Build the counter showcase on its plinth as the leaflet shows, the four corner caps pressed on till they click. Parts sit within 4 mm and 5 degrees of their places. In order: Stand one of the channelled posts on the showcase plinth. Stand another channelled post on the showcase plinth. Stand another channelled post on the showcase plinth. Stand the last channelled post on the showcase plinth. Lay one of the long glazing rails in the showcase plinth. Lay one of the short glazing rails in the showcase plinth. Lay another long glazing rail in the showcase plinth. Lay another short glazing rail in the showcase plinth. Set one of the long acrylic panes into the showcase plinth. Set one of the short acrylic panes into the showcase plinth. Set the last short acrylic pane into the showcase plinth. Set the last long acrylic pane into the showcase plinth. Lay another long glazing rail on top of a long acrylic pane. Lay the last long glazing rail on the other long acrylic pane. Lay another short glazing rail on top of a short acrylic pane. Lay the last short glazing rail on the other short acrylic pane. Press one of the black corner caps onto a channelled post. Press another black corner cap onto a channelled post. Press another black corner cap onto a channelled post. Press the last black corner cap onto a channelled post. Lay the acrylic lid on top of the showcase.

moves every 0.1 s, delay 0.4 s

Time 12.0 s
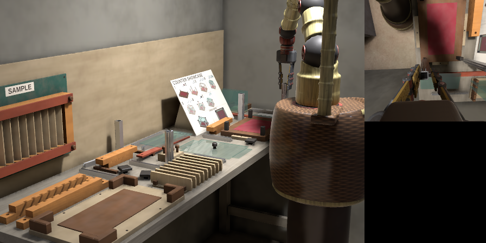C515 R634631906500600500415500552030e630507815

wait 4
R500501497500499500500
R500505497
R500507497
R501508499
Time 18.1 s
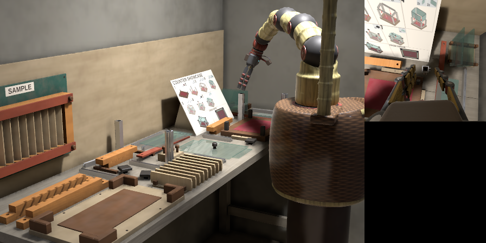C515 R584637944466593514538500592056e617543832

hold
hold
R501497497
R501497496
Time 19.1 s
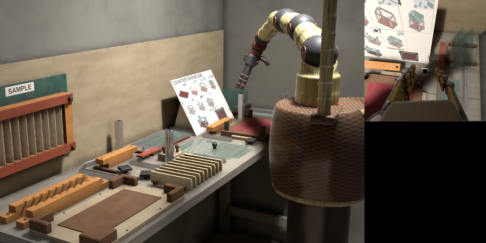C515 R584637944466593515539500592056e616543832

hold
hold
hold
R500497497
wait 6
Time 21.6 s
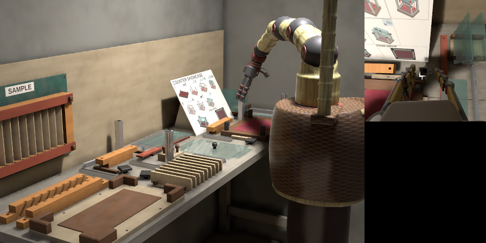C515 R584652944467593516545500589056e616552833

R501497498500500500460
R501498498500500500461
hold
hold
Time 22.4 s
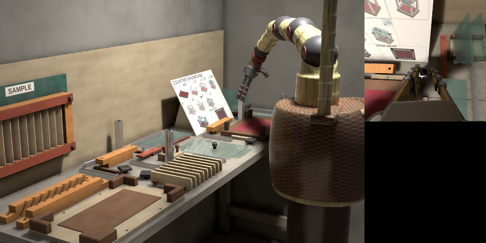C515 R584652945467593517545500589030e616551833

R500492497
R500485497
R500474498
R501468497500501500500
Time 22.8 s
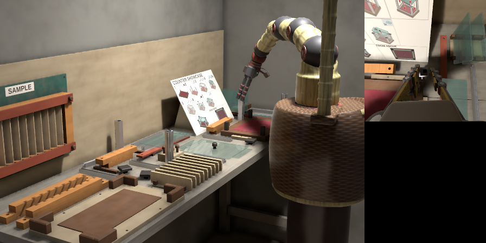C515 R584652944467593517545500589030e616551833

R501465497499504500500
R501467496498509499500
R501472497497513498500
R501476497496517497500
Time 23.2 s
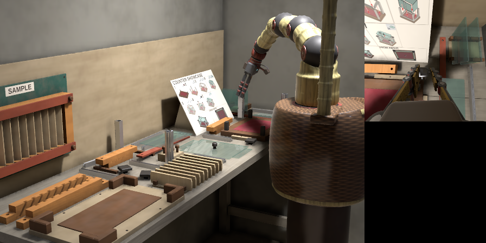C515 R584644945467593517546500589030e616545832

R502479497496519497500
R502478497497520498500
R502480495498519498500
R503480494498519498500
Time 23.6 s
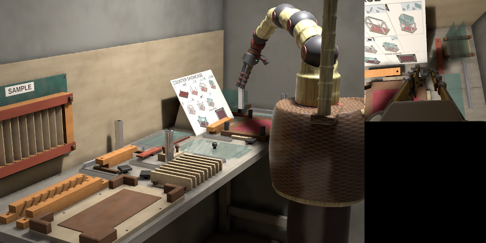C515 R584633944472594518560502580030e614537830

R503482493498520498500
R504482492498520498500
R504485490499519498500
R505486489499519498500
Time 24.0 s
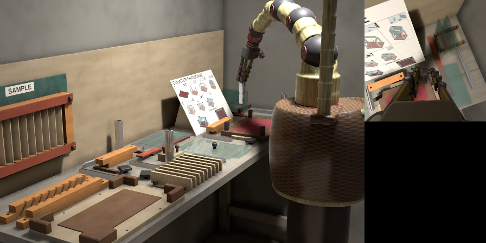C515 R585625943482596522582502557030e612529827

R506488487500520498500
R507490486500520498500
R508495484501520499500
R508497484501520499500
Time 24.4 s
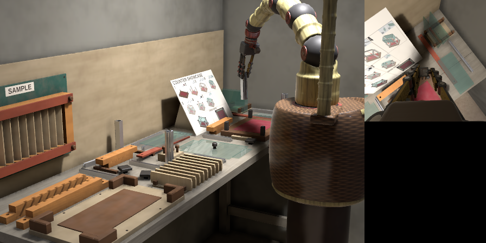C515 R586620940490597524593501536030e609521823

R508501484501520499500
R508504486502519499500
R508507488503519499500
R507510488503520499500
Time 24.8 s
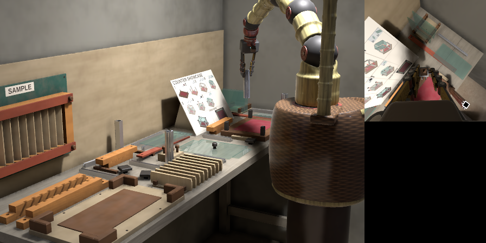C515 R590619934500596527600499504030e608513819

R506511490503520499500
R505514492504519499500
R505515494504518500500
R504514495504517500500
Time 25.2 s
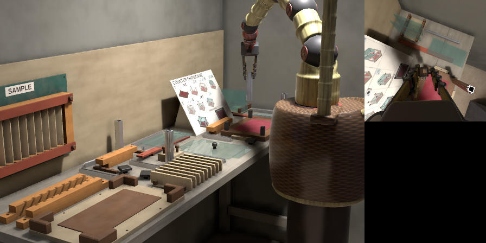C515 R592623930510595529597498476030e606510816

R503511497504513500500
R502507498503509500500
R501503497502505500500
hold
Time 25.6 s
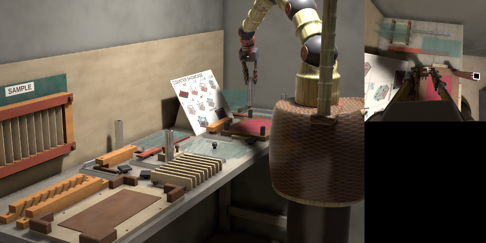C515 R594629928517594531589499455030e604512816

R500497498500500500500
hold
hold
hold
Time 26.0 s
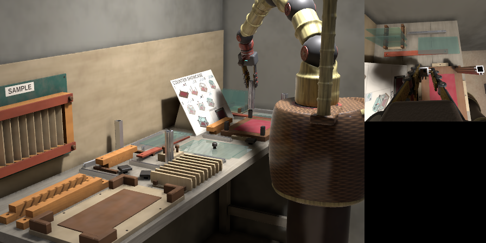C515 R594632928520593532585500447030e603514816

hold
R501498498
R501498499
hold
hold
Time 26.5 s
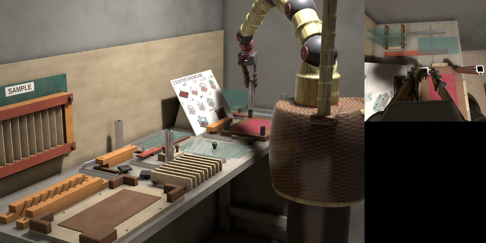C515 R594631928520593532585500447030e603514816

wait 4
R499499498
R498501499
hold
hold
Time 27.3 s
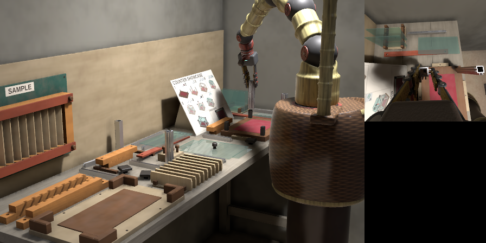C515 R594632928520593532585500447030e603514816

R501500498
R501503497
R501506498
R500507499
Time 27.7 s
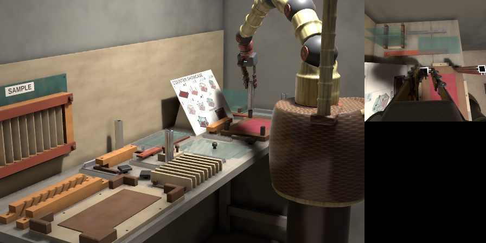C515 R593633929520593532585500448030e602515817

R500512498
R500515498
R500516498
R501512499500500500500
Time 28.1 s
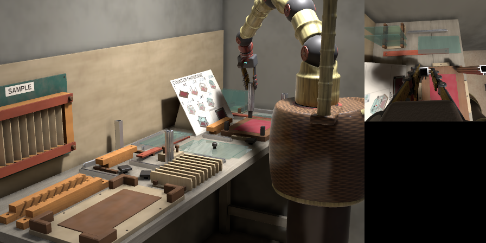C515 R594636928520593532585500447030e602517817

R501509499
R501507498
R500504498
hold
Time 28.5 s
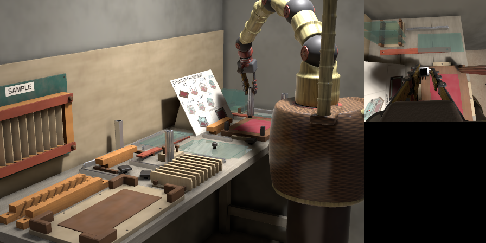C515 R594643928520593532585500447030e601521819

hold
R501499498500500500515
hold
R501498498
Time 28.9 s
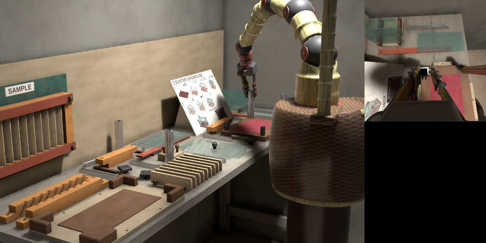C515 R594645928520593532585499447030e601522820

hold
hold
hold
hold
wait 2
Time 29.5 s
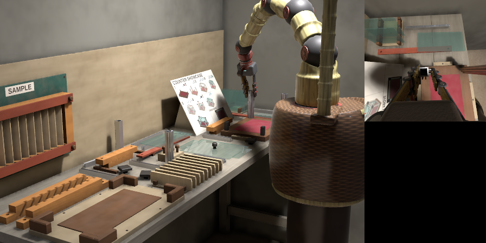C515 R594645928520593532585499447035e601522820

hold
R500492499
R500485499
R500473498
R500467496
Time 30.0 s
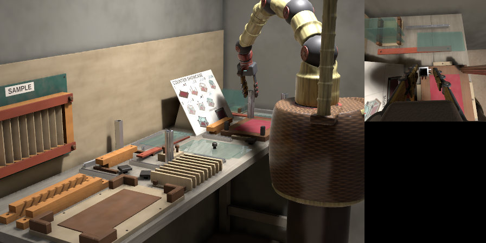C515 R594645928520593532585499447045e601522820

R497466493
R494475486
R487486475
R481494466
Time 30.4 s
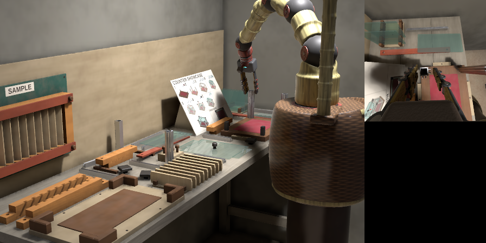C515 R593634928520593532585500447045e602517817

R475499458
R473499453500500500503
R471500450
R471501449
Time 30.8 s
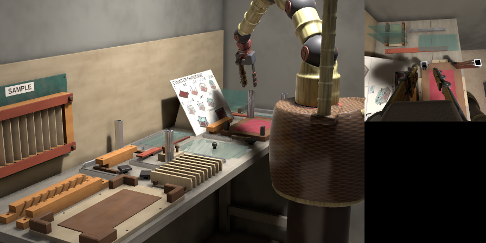C515 R587630918520593532585500448045e600508811

R471502450
R472502450499501500505
R472501450
R471501449
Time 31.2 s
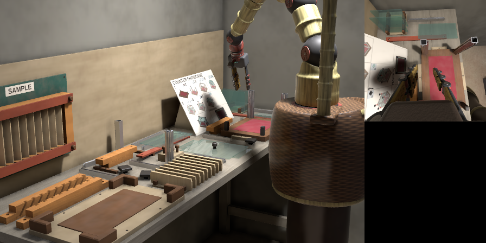C515 R576630900520592532585500448045e594500801

R471501449
R471501449
R471500449499499500500
R471500449499498500504
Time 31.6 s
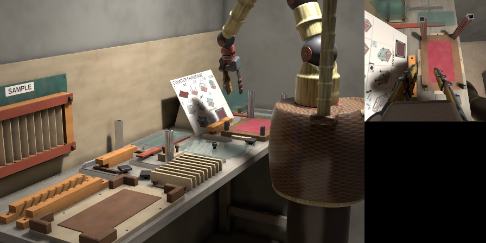C515 R564632880521592532585500447050e588495790

R471501449497497500500
R471501449496495500505
R470500450494492500500
R471499449493490500500
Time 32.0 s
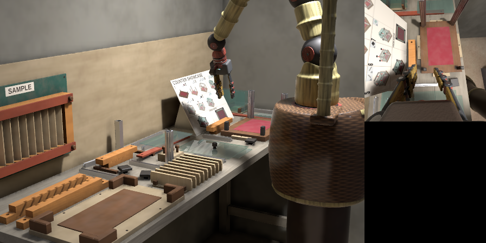C515 R551632860520592532586499448050e582491780

R471500449493489500500
R471500449492489500500
R470500449492488501500
R470500449492488501500
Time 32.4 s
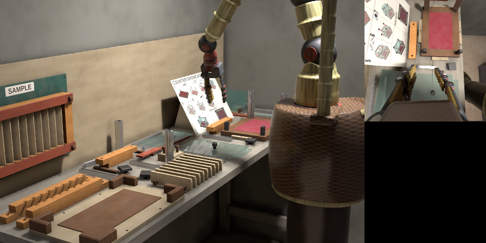C515 R539633839518594528590496457055e577488771

R470500450492487501500
R470500450492487501500
R470501450492487502500
R470501450492486502500
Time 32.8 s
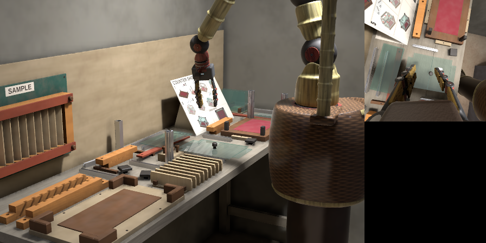C515 R527634818514597522596492473055e573486762

R469500450493486502500
R469501450493487502500
R469501450493487503500
R470502451493487503500
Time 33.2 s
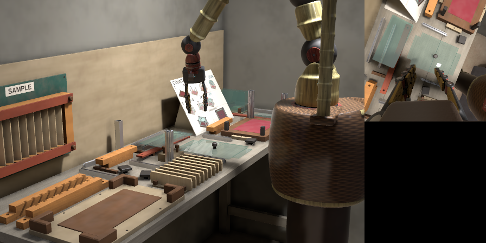C515 R514635798509599514599492493055e568485755

R470501452494488503500
R471502453494489503500
R473502457495490503500
R478502464495492502500
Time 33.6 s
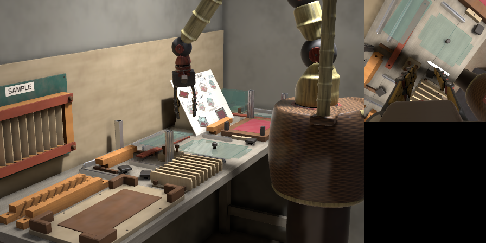C515 R501636777504600508599495512055e563486747

R484501475496495502500
R490500485497497502500
R496499494
hold
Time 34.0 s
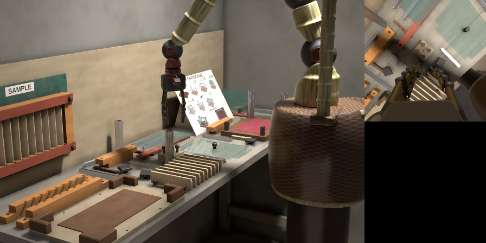C515 R490637759501600502597498525055e558488740

hold
hold
hold
R501498501
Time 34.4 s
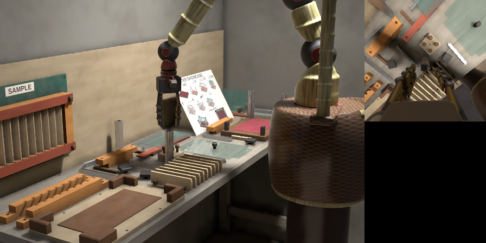C515 R487638755500600500596500528055e556489739

R501498503
hold
hold
hold
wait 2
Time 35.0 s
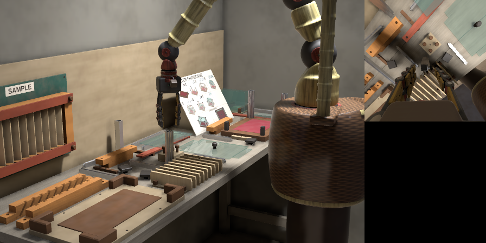C515 R487638756500600500596500528055e556489740

hold
R502507501501499500500
R502516501
R502522500
R501522500
R501521500
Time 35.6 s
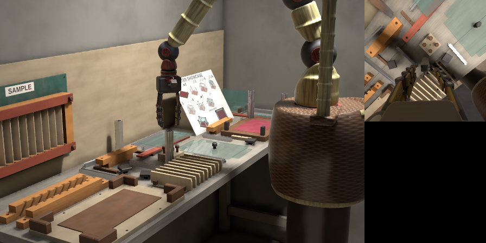C515 R487640756500600500596500529055e556490740

R502518501
R502509501
hold
R501498500
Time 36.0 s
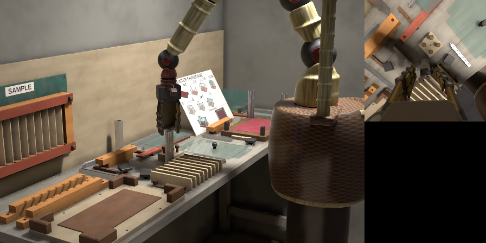C515 R487648756500600500596500529055e551496740

R502498500500500500460
R501499500500500500460
R501499501500500500460
hold
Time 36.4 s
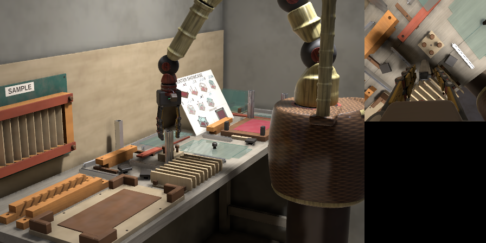C515 R487651756500600500596500529055e550497741

R502498501500500500460
R502498500500500500460
R501498500500500500460
R501498500
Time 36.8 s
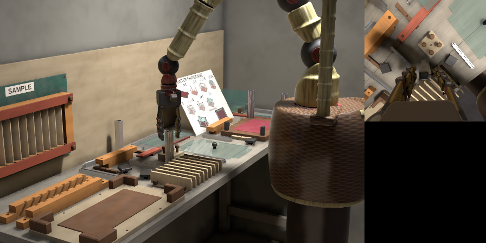C515 R487651756500600501596500529044e550497741

hold
hold
hold
hold
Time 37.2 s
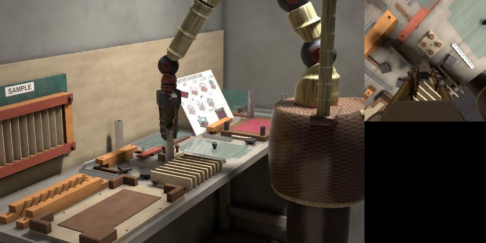C515 R487651756501600501596499529031e549497741

hold
hold
R502492501
R502485501
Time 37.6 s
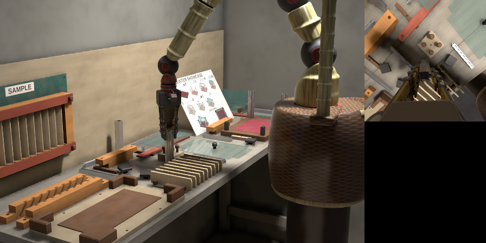C515 R487651756501600501596499529030e550497741

R501474501
R503467502
R506462507
R511463514
R517466526499499500500
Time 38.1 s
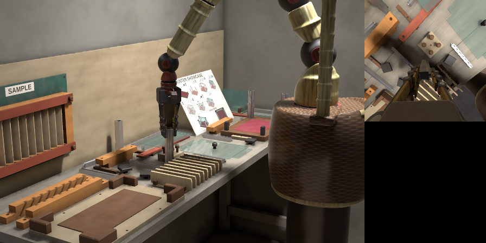C515 R487647756500600501596499529030e552494740

R522469536500497500500
R527475543500494500500
R529479547500491499500
R531484549500488499500
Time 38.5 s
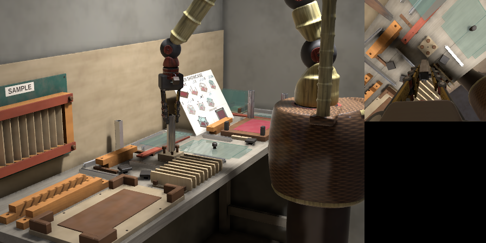C515 R491632762500600500596500529030e561485741

R531487550501485499500
R532490550501484500500
R532491550501483500500
R532494551501483500500
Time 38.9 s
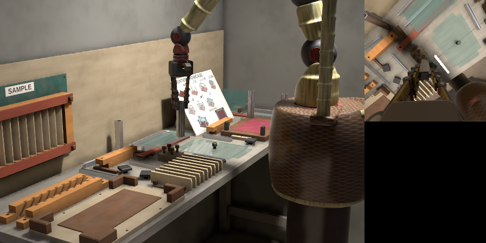C515 R502623780500600499591501541030e571480749

R531495551501482499500
R531498551501483499500
R531500551501483500500
R531502551501484500500
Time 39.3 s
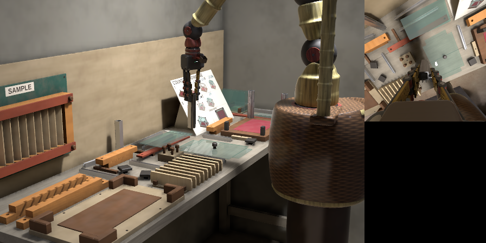C515 R516620803499600499578501563030e578478757

R531502551502485500500
R531504551502488499500
R531506550501492499500
R530508550501496500500
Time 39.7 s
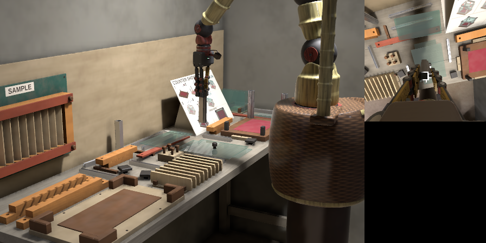C515 R527621821499600499563501578030e583480766

R530509549501498500500
R530510548
R529511547
R526511542
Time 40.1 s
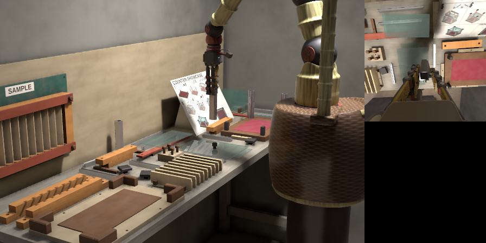C515 R541624845499600499552501585030e587484778

R522510535
R515507524
R509504514
R504501505
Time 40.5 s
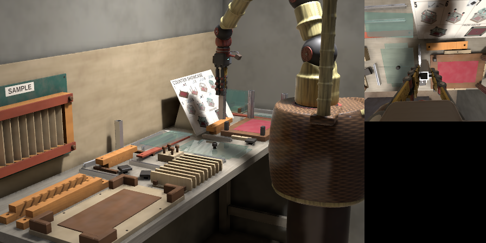C515 R552628862499600499552501586030e590491790

hold
hold
hold
R501498499
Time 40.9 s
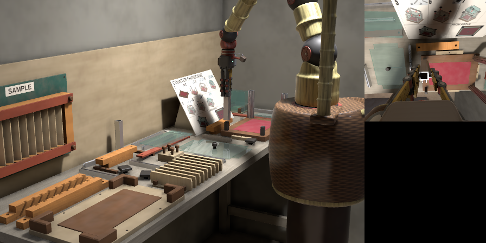C515 R556631870500600500552500586030e592495795

R501498498
hold
hold
hold
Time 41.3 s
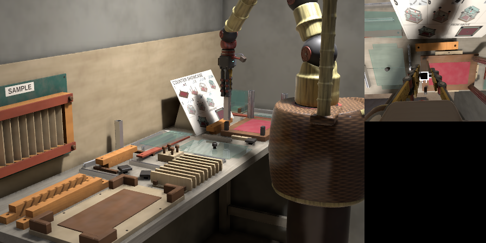C515 R556631870500600500552500585030e592495795

hold
hold
hold
R500501497501500500500
R499504496501500499500
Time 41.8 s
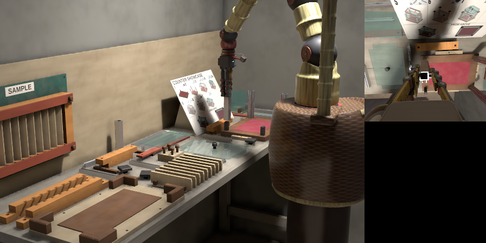C515 R556631869500600500552500585030e592495795

R499507497
R500508498
R501511499
R501515498
R501516498
R500516498
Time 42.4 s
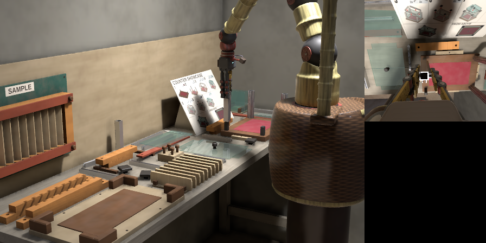C515 R556634869501600501552499585030e591496795

R500513498
R501510498
R501504499
hold
